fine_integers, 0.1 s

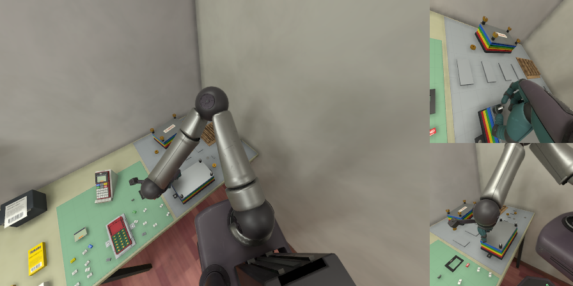R 356 261 937, 0 0 -100, 92 -38 0, 12, tips 17 27 107, 18 65 108, 7 44 68, -10 41 61, -22 40 56. Base. Camera 14 134 1637, 58 -17 -80, -28 -96 0
35646,26147,93705,-26113,-17417,-41,1234,1704,2744,10720,1779,6536,10811,663,4422,6823,-989,4095,6116,-2174,3976,5552,0,0,0

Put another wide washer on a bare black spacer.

35666,26164,95106,-26155,-17443,-19,1290,1703,2756,10637,1775,6590,10814,664,4327,7232,-989,4096,6312,-2170,3977,5749,4,-3,-1
